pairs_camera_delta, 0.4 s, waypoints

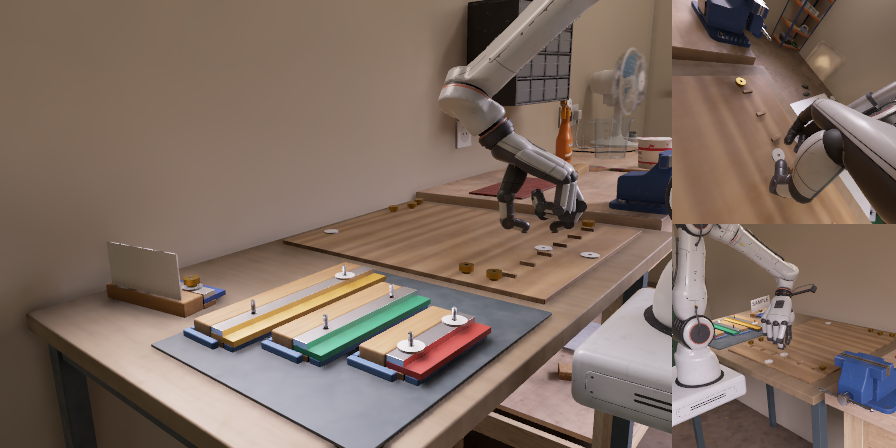R 375 18 1039, 4 97 22, 98 1 -22, 17, tips 24 39 155, 24 94 156, 9 61 105, -14 57 93, -30 55 85. Camera 317, -4 -97 -24

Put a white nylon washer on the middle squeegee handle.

position x=+8 y=+30 z=+0 rotation rx=+0.7 ry=+0.3 rz=+0.7 grip=-1 thumb thumb_x=+0 thumb_y=+0 thumb_z=+0 index index_x=+0 index_y=-1 index_z=+0 middle middle_x=+0 middle_y=+0 middle_z=+0 ring ring_x=+0 ring_y=+0 ring_z=+0 little little_x=+0 little_y=+0 little_z=+0
